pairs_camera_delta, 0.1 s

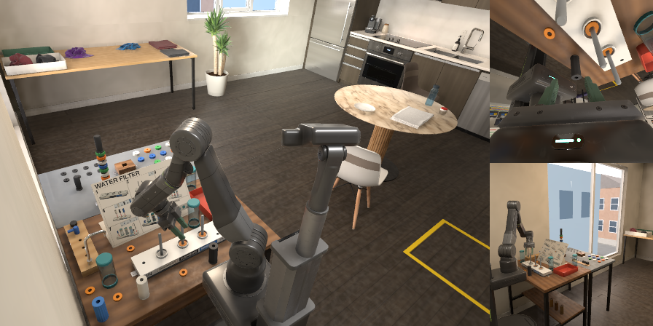R -249 275 1262, 48 74 48, 2 -56 83, 52. Base. Camera 1141, 8 -83 -56

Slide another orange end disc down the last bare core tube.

position x=+1 y=+31 z=+0 rotation rx=+1.8 ry=-17.1 rz=-11.1 | base forward=+0 left=+0 turn_left=+0.0
